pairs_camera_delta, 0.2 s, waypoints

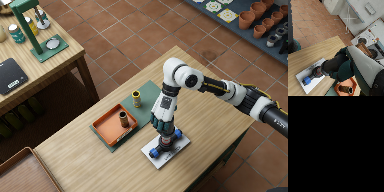R 89 103 1010, 5 54 84, -41 78 -47, 46, tips 16 18 124, 21 79 125, 4 79 126, -13 71 122, -27 73 110. Base. Camera 2012, -5 -53 -84

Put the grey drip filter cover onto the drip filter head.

position x=+2 y=+14 z=+26 rotation rx=-0.4 ry=-3.3 rz=-5.3 grip=-14 thumb thumb_x=+2 thumb_y=+32 thumb_z=-9 index index_x=-1 index_y=-19 index_z=-4 middle middle_x=+1 middle_y=-14 middle_z=-3 ring ring_x=+0 ring_y=+0 ring_z=+0 little little_x=+0 little_y=+0 little_z=+0 | base forward=+0 left=+0 turn_left=+0.0
